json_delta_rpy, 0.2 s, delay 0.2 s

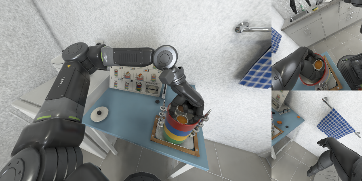R 394 -341 1101, 0 0 -100, 97 26 0, 96, tips 15 -12 123, 21 106 124, 4 106 125, -13 107 122, -28 104 102. L 370 28 977, -26 -1 -97, -22 98 5, 29, tips 15 -16 124, 15 -77 125, 6 -44 73, -10 -40 62, -21 -38 56. Base. Head 34 35. Camera 141 48 1282, 59 46 -66, 55 -83 -9

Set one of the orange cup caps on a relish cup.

{"right": {"position": {"x": -0.4, "y": 0.0, "z": 0.2}}, "left": {"position": {"x": 27.4, "y": 6.1, "z": 13.6}, "rotation": {"roll": -0.1, "pitch": -2.9, "yaw": -5.9}, "grip": 0.38, "ring": {"ring_x": 0.0, "ring_y": 0.0, "ring_z": 1.0}, "little": {"little_x": -0.3, "little_y": 0.1, "little_z": 1.0}}}
